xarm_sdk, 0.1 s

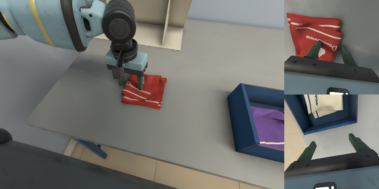R 450 -526 114, 1 0 -100, 100 1 1, 100. L 499 126 15, -1 -5 -100, 8 100 -5, 61. Base. Head 14 55. Camera 229 18 364, 56 14 -82, 24 -97 0
right.set_servo_cartesian([449.8, -525.6, 114.3, 179.3, 0.0, 90.5])
right.set_gripper_position(776)
left.set_servo_cartesian([499.5, 126.3, 15.1, -177.2, -0.4, 175.4])
left.set_gripper_position(472)
base.move(0.0, 0.0, 0.0)
head.move(14.1, 55.1)

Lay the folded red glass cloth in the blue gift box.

right.set_servo_cartesian([449.9, -525.7, 114.2, 179.4, 0.0, 90.5])
left.set_servo_cartesian([499.5, 126.3, 11.1, -177.3, -0.4, 175.4])
base.move(0.0, -0.1, 0.0)
